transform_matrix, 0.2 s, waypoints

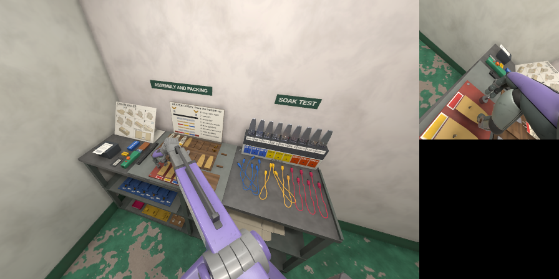R 714 -77 905, 6 -6 -100, 87 49 2, 45, tips 15 18 122, 24 78 123, 7 78 123, -8 31 78, -18 32 70. Base. Camera 21 114 1618, 59 -52 -62, -66 -75 0
matrix: -0.490 0.870 0.058 0.714 0.868 0.493 -0.059 -0.077 -0.080 0.022 -0.997 0.905; gripper: 0.045; thumb: 0.015 0.018 0.122; index: 0.024 0.078 0.123; middle: 0.007 0.078 0.123; ring: -0.008 0.031 0.078; little: -0.018 0.032 0.070
base: 0.000 0.000 0.000

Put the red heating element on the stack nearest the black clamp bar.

matrix: -0.490 0.870 0.058 0.715 0.868 0.493 -0.058 -0.076 -0.079 0.022 -0.997 0.918; middle: 0.007 0.078 0.122; ring: -0.008 0.032 0.078
